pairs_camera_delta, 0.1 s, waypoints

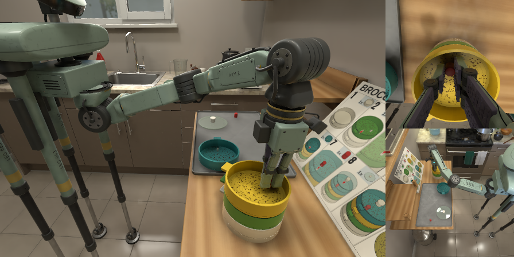R 170 107 426, 1 88 48, 7 48 -88, 13. Base. Camera 414, -1 -88 -48

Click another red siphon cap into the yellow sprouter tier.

position x=+0 y=+0 z=+0 grip=-13 | base forward=+0 left=+0 turn_left=+0.0
